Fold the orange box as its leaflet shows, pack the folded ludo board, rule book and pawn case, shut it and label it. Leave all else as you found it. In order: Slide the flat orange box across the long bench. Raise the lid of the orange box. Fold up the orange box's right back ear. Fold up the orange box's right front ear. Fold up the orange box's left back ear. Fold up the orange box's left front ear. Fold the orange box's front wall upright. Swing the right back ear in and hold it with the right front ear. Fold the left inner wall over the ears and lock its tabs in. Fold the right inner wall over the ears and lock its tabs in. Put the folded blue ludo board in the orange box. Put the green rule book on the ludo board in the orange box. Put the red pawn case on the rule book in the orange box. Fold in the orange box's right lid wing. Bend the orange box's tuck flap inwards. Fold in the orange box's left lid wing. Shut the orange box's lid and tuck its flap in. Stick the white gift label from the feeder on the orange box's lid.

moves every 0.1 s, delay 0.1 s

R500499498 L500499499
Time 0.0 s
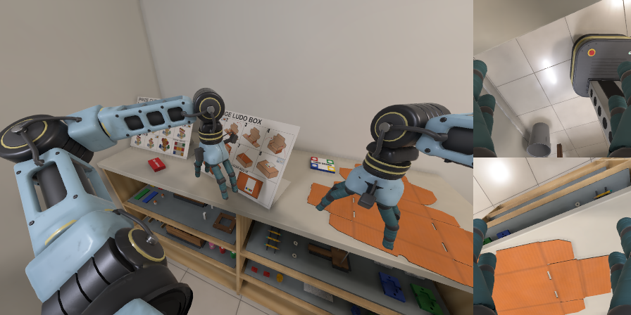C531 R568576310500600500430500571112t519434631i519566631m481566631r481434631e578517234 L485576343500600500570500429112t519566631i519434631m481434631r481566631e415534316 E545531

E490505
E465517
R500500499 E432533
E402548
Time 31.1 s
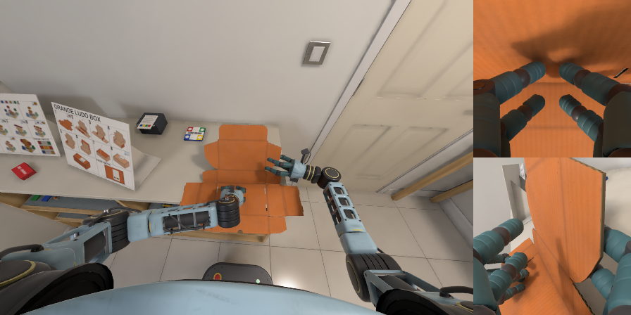C551 R538632351409506541536559572050t519467631i519533631m481532632r481467631e580613254 L498654327506575565400501508011t518513630i519486629m481485631r481515631e420606277 E504552

R521507518480507497500
R532506514483506497500
R545504507487504496500
R544502502492502496500 Lm500499500r500501500
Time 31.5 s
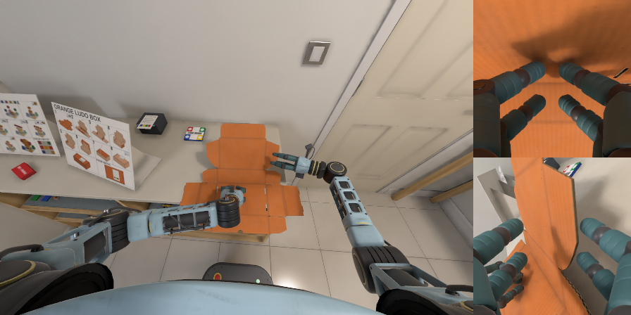C551 R548635356412518544543571556050t519467631i519533631m481533631r481467631e585610257 L498654327506575565400501508011t518513630i519486629m481486630r481514631e420606277 E504552

R529501500
R512500500499500498500
hold
hold
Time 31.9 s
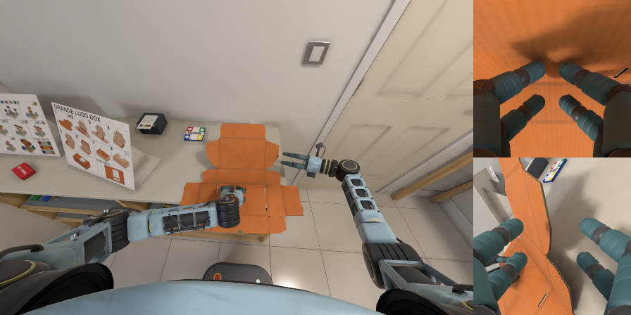C551 R556635356413522544545572553050t519467631i519533631m481533631r481467631e588608258 L498654327506575565400501508011t518513630i519486629m481485631r481515631e420606277 E504552

hold
hold
R499500500
R498501500
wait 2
R499500500
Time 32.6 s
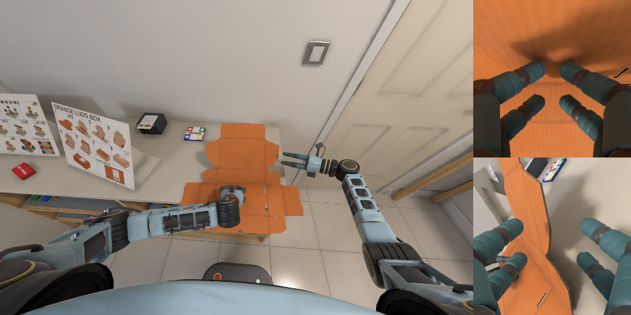C551 R555635356413522544545572553050t519467631i519533631m481533631r481467631e588608258 L498654327506575565400501508011t518513630i519486629m481485631r481515631e420606277 E504552

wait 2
R501501496514494495500
R503502491529488490500
R504503489540483486500
R503503488543481484500
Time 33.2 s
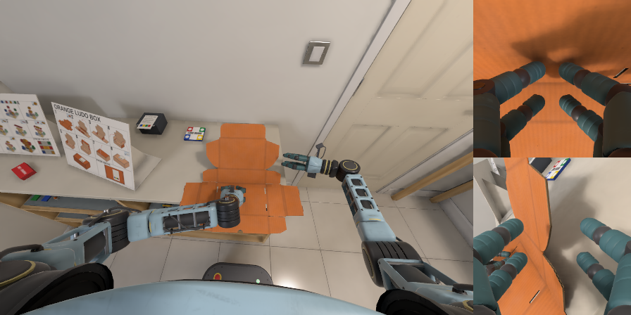C551 R556636354411520541544556570050t519467631i519533631m481533631r481467631e588608260 L498654327506575565400501508011t518513630i519486629m481485631r481515631e420606277 E504552

R502502490543481484500
R502501490543481484500
R502501491543481484500
R502502492544481484500
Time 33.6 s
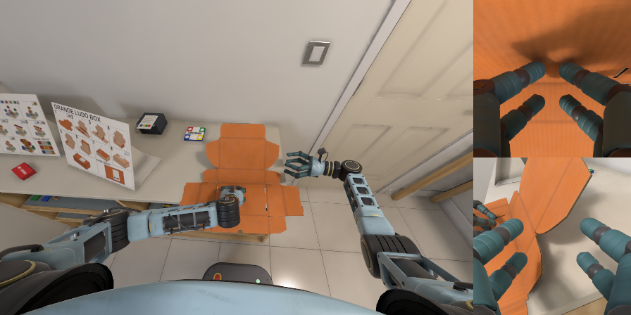C551 R557637350407519530531505595050t519467631i519533631m481533631r481467631e588606263 L498654327506575565400501508011t518513630i519486629m481485631r481515631e420606277 E504552

R501501494544481484500
R500501494543481485500
R500501495543481484500
R499502496543481484500
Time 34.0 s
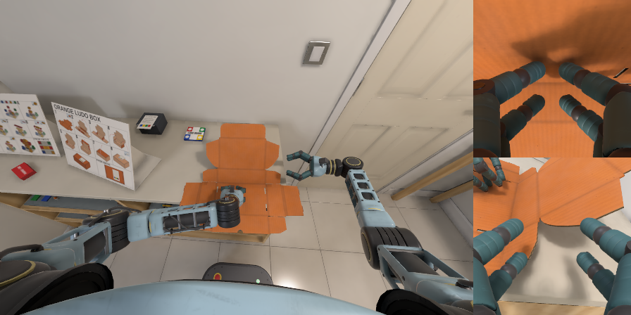C551 R558637348405524520506452588050t519467631i519533631m481533631r481467631e589603267 L498654327506575565400501508011t518513630i519486629m481485631r481515631e420606277 E504552

R499503497544481484500e505494505
R498504498544481484500
R497506499543481484500
R495507500543481484500
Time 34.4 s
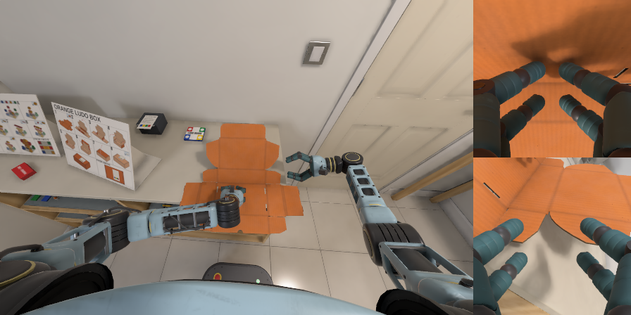C551 R558639347407534514477417550050t519467631i519533631m481533631r481467631e590602268 L498654327506575565400501508011t518513630i519486629m481485631r481515631e420606277 E504552

R492509501543481484500
R490512501543481484500
R487516502543481484500
R483518503541482485500
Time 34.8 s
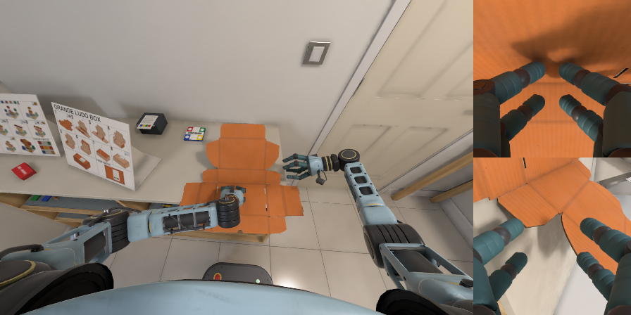C551 R556643347412545513455411496050t519467631i519533631m481533631r481467631e589603266 L498654327506575565400501508011t518513630i519486629m481485631r481515631e420606277 E504552

R475513503529487490500
R468505500
R470494492506498498500
R476485483502501499500
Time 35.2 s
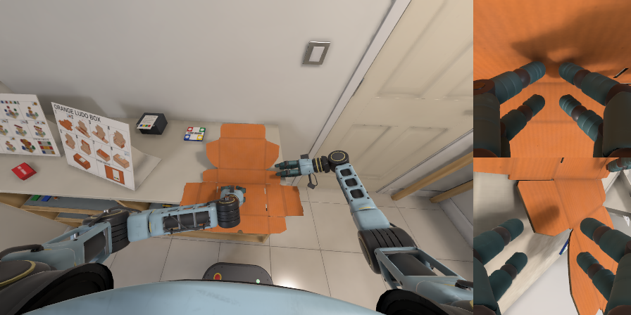C551 R547647348415550515448423463050t519467631i519533631m481533631r481467631e587606264 L498654327506575565400501508011t518513630i519486629m481485631r481515631e420606277 E504552

R480480477500503500500
R479478476500505502500
R474480479501506503500
R468484484504506505500
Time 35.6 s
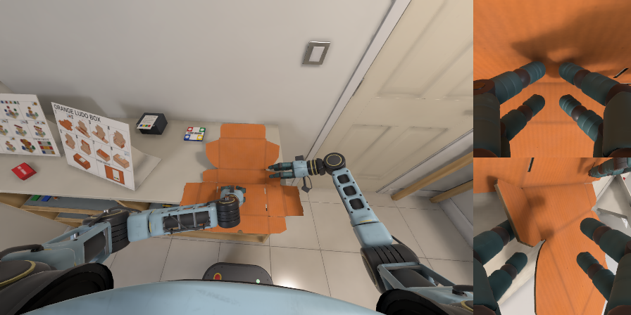C551 R540641341416550520446424464051t519466631i519533631m481533631r481467631e588611252 L498654327506575565400501508011t518513630i519486629m481485631r481515631e420606277 E504552

R463489490508504506500t500502500
R463494495510503506500
R473497498508501505500
hold
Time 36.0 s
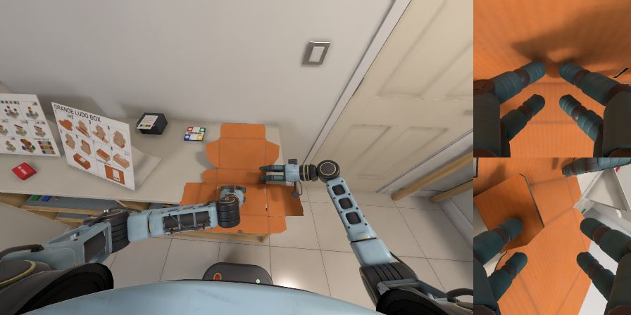C551 R528637338414543528449424460051t519466631i519533631m481533631r481467631e584614246 L498654327506575565400501508011t518513630i519486629m481485631r481515631e420607277 E504552

R495500500502500501500
hold
hold
hold
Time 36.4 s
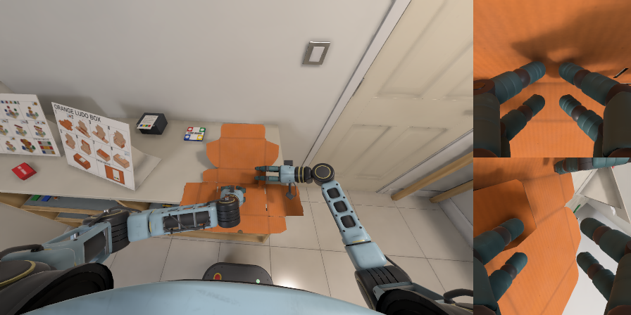C551 R526637338414541530450424458049t519467631i519533631m481533631r481467631e583615246 L498655327506575565400501508011t518513630i519486629m481485631r481515631e420606277 E504552

R514499499493502503500
R529499499486504505500
R539499499483508507500
R538500497484512508500t500500499 Lt501503501
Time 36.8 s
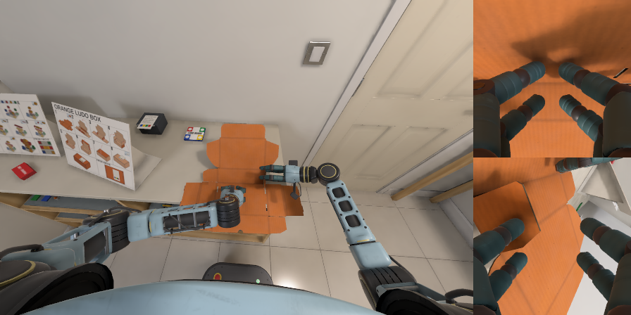C551 R534636338413540528452418470049t519468631i519533631m481533631r481467631e586613246 L498655327506575565400501508011t518513630i519486629m481485631r481515631e420606277 E504552

R536502489486515509500t500499500
R533505479488516509500
R529509465490515508500 Lt501502501r500499500
R525512453492513508500 Lm500501500
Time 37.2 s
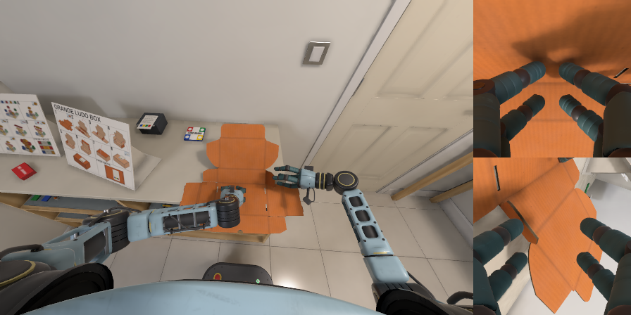C551 R546638332415536538458410491050t519467631i519533631m481533631r481467631e589614234 L498655327506575565400501508011t518513630i519486629m481485631r481515631e420606277 E504552

R522513445493512508500
R521514442494512508500
R520514442494512508500
R520515442494512508500 Lm500499500
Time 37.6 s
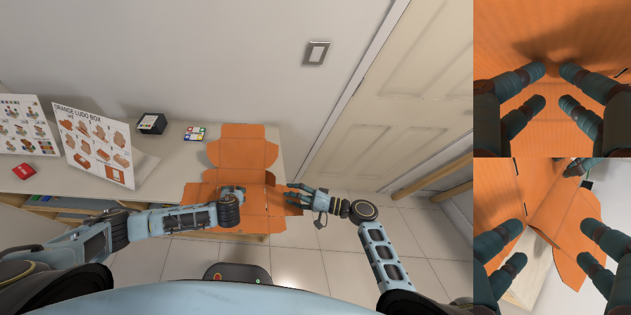C551 R554642313418532548466406505050t519467631i519533631m481533631r481467631e586611212 L498655327506575565400501508011t518513630i519486629m481486630r481514631e420606277 E504552

R520518443494512509500 Lr500501500
R518523446495511509500e481484457
R513536459497510508500
R507549474500509507500 Lt501503501
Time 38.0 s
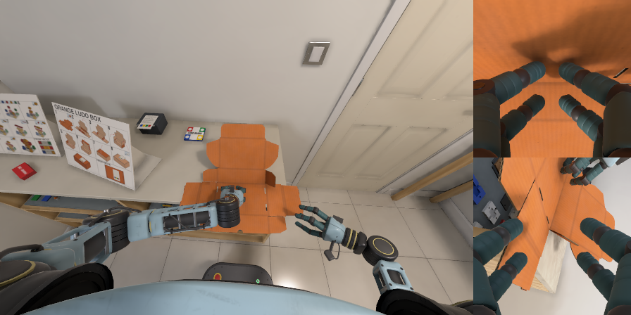C551 R561650295423527557477404514050t519467631i519533631m481533631r481467631e580606197 L498655327506575566400501508011t518513630i519486629m481485631r481515631e420607277 E504552

R502559487502508506500
R497561495503507505500
R489554501503506504500
R480543507502504502500 Lt501502501r500499500
